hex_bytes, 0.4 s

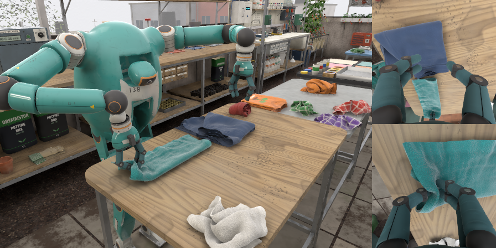R -180 474 755, 11 99 10, 70 -15 70, 2, tips 0 -9 143, 12 10 145, -12 9 145. L 231 335 1085, 0 100 1, 60 1 -80, 50, tips 0 34 146, 12 -33 147, -12 -33 147. Base. Camera 1317, 0 39 92, 100 1 0

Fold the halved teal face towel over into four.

8039895F0A2E80D800FFF800800800800800800800800800800800800800800800993800800800800800800800800800800800800
